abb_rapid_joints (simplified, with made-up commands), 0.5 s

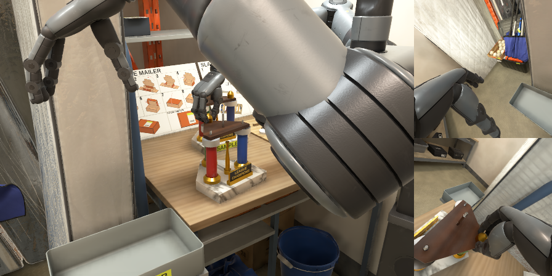R joints 102 72 -92 124 117 -41 -19, 485 -37 195, 1 -1 -100, 16 99 -1, 17, tips 17 30 123, 25 64 124, 6 65 124, -13 41 57. L joints 100 146 -60 123 -84 101 -132, 290 441 409, 0 -1 -100, -64 -77 1, 96, tips 17 13 122, 29 -106 123, 6 -107 125, -18 -107 121. Torso joints 602. Base. Camera -138 667 509, 62 -69 -38, -75 -66 -3
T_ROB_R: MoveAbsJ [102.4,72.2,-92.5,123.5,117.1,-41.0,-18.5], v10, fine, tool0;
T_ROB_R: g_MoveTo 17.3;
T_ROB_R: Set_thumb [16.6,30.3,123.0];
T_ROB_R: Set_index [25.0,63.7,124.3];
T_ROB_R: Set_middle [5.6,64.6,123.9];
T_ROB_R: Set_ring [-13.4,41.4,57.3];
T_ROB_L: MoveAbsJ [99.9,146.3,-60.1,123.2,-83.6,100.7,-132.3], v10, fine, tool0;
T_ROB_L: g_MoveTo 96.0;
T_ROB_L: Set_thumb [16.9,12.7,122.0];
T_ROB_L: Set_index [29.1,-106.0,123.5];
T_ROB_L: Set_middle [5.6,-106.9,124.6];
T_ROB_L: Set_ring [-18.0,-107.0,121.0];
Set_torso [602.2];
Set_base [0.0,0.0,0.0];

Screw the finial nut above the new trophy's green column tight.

T_ROB_R: MoveAbsJ [118.9,73.1,-115.8,136.7,68.5,-34.3,57.8], v200, fine, tool0;
T_ROB_R: g_MoveTo 2.6;
T_ROB_R: Set_thumb [17.5,39.6,120.7];
T_ROB_R: Set_index [25.0,58.4,123.1];
T_ROB_R: Set_middle [5.6,58.9,122.0];
T_ROB_R: Set_ring [-13.3,41.9,56.3];
T_ROB_L: MoveAbsJ [99.9,146.3,-60.1,123.4,-83.6,100.7,-132.2], v10, fine, tool0;
Set_base [0.1,0.0,0.0];
